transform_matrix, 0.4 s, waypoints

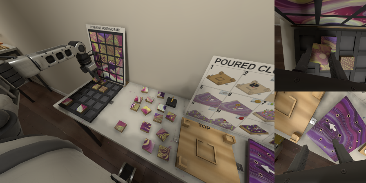R 296 -324 131, 0 0 -100, 69 -72 0, 58. L 465 511 64, 16 -5 -99, -21 -98 1, 41. Base. Head 25 44. Camera 114 35 433, 65 30 -69, 42 -91 0
right matrix: 0.721 0.693 0.001 0.296 0.692 -0.721 0.003 -0.324 0.003 -0.002 -1.000 0.131; gripper: 0.058
left matrix: 0.964 -0.210 0.164 0.465 -0.205 -0.978 -0.047 0.511 0.170 0.012 -0.985 0.064; gripper: 0.041
base: 0.000 0.000 0.000
head: 0.436 0.767

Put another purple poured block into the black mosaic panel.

right matrix: 0.728 0.686 -0.003 0.296 0.686 -0.728 0.000 -0.325 -0.002 -0.002 -1.000 0.131
left matrix: 0.985 -0.017 0.171 0.483 -0.017 -1.000 -0.005 0.544 0.171 0.002 -0.985 0.048; gripper: 0.031
head: 0.434 0.767
